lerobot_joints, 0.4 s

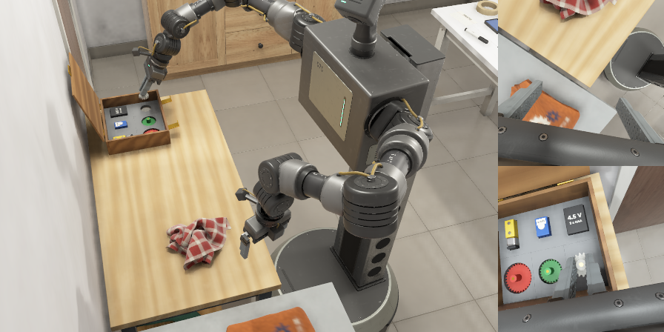R joints 97 78 -118 91 -39 -9 -73, 539 -617 905, 52 -6 -85, -11 -99 0, 15. L joints 118 43 -122 127 -60 8 -83, 440 252 1000, 4 -14 -99, -96 -27 0, 110. Torso joints 751. Base. Camera 802 1008 2111, -28 -65 -71, -92 39 1
{"right_j1.pos": 96.6, "right_j2.pos": 78.3, "right_j3.pos": -117.9, "right_j4.pos": 90.7, "right_j5.pos": -38.6, "right_j6.pos": -8.7, "right_j7.pos": -73.3, "right_grip.pos": 13, "left_j1.pos": 118.0, "left_j2.pos": 42.6, "left_j3.pos": -121.7, "left_j4.pos": 127.0, "left_j5.pos": -59.9, "left_j6.pos": 8.2, "left_j7.pos": -82.7, "left_grip.pos": 100, "t1.pos": 751.1, "forward.pos": 0.0, "left.pos": 0.0, "turn_left.pos": 0.0}

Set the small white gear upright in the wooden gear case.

{"right_j1.pos": 93.2, "right_j2.pos": 76.0, "right_j3.pos": -122.5, "right_j4.pos": 88.7, "right_j5.pos": -30.4, "right_j6.pos": -9.1, "right_j7.pos": -72.2, "right_grip.pos": 0, "left_j1.pos": 118.1, "left_j2.pos": 42.6, "left_j3.pos": -121.7, "left_j4.pos": 127.0, "left_j5.pos": -59.9, "left_j6.pos": 8.3, "left_j7.pos": -82.7, "left_grip.pos": 100, "t1.pos": 750.5, "forward.pos": 0.0, "left.pos": 0.0, "turn_left.pos": 0.0}
